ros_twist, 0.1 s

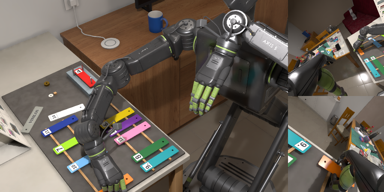R 600 -87 852, 0 -1 -100, 18 98 -1, 19, tips 17 23 107, 17 69 108, 6 44 66, -10 40 59, -21 40 53. L 366 93 1191, 0 0 -100, -100 0 0, 96, tips 15 12 123, 21 -106 124, 4 -106 125, -13 -107 122, -28 -104 102. Base. Camera 1088 570 1945, -53 -54 -65, -67 74 -6

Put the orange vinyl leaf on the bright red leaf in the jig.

right_twist: {linear: {x: 0.000, y: 0.000, z: 0.000}, angular: {x: 0.00, y: 0.00, z: 0.00}}
right_gripper: {position: 0.004}
right_thumb: {thumb_x: 0.000, thumb_y: 0.000, thumb_z: 0.000}
right_index: {index_x: 0.000, index_y: 0.000, index_z: 0.000}
right_middle: {middle_x: 0.000, middle_y: 0.000, middle_z: 0.000}
right_ring: {ring_x: 0.000, ring_y: 0.000, ring_z: 0.000}
right_little: {little_x: 0.000, little_y: 0.000, little_z: 0.000}
left_twist: {linear: {x: 0.000, y: 0.000, z: 0.000}, angular: {x: 0.00, y: 0.00, z: 0.00}}
left_gripper: {position: 0.096}
left_thumb: {thumb_x: 0.000, thumb_y: 0.000, thumb_z: 0.000}
left_index: {index_x: 0.000, index_y: 0.000, index_z: 0.000}
left_middle: {middle_x: 0.000, middle_y: 0.000, middle_z: 0.000}
left_ring: {ring_x: 0.000, ring_y: 0.000, ring_z: 0.000}
left_little: {little_x: 0.000, little_y: 0.000, little_z: 0.000}
cmd_vel: {linear: {x: 0.000, y: 0.000}, angular: {z: 0.00}}
